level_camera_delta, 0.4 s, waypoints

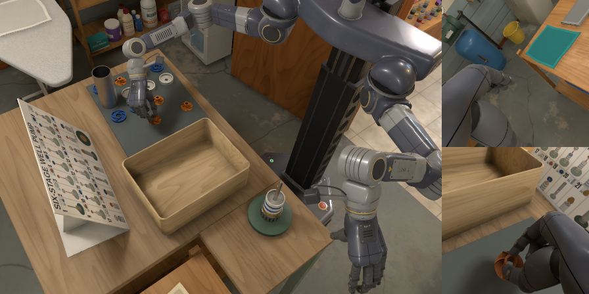R -192 1041 874, 40 91 -13, -31 0 -95, 4, tips 15 33 124, 16 60 125, 7 44 70, -10 40 62, -21 39 56. L 303 795 274, 1 100 0, -21 0 98, 96, tips 15 12 123, 21 -106 124, 4 -106 125, -13 -107 122, -28 -104 102. Base. Camera 1126, 4 81 58, 100 -5 0

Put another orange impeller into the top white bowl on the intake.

R570430440500498500496t501510497i501490497m500500495r500501496l500501497 L500500500 B500500500
